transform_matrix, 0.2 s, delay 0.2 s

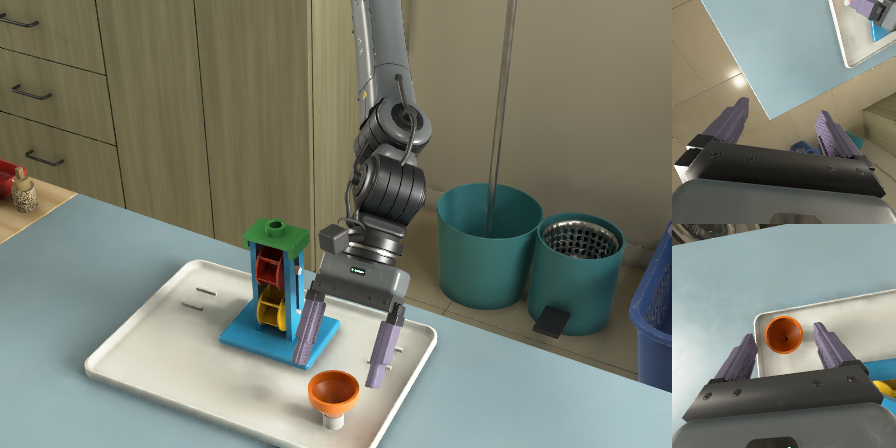R 483 -178 80, 65 4 -76, 7 -100 0, 80. L 372 174 280, 5 -26 -96, -56 -80 18, 94. Camera 1169 204 786, -73 -41 -55, -49 87 0
right matrix: 0.756 0.072 0.651 0.483 0.057 -0.997 0.043 -0.178 0.652 0.005 -0.758 0.080; gripper: 0.080
left matrix: 0.824 -0.564 0.053 0.372 -0.535 -0.805 -0.258 0.174 0.188 0.184 -0.965 0.280; gripper: 0.094

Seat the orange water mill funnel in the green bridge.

right matrix: 0.755 0.072 0.651 0.494 0.058 -0.997 0.044 -0.177 0.653 0.004 -0.758 0.055
left matrix: 0.824 -0.565 0.053 0.373 -0.535 -0.805 -0.258 0.174 0.188 0.184 -0.965 0.280
